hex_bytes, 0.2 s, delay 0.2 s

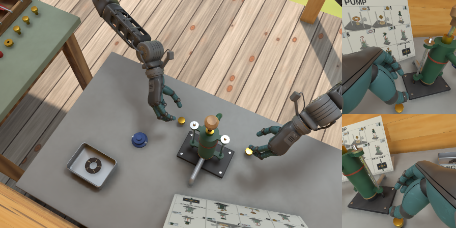R -14 1063 533, 63 68 -36, -49 -1 -87, 40, tips 15 19 124, 24 74 126, 6 74 125, -10 40 66. L 249 1025 402, -53 80 28, 44 -3 90, 38, tips 15 -20 124, 24 -73 126, 6 -73 125, -10 -40 66. Base. Camera 1174, -2 90 44, 100 3 0

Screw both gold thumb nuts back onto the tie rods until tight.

7B07A58707FA6348189B48008008008008008008008008008007FC80C74885390A82E6858139A0800800800800800800800800800800800800800800800
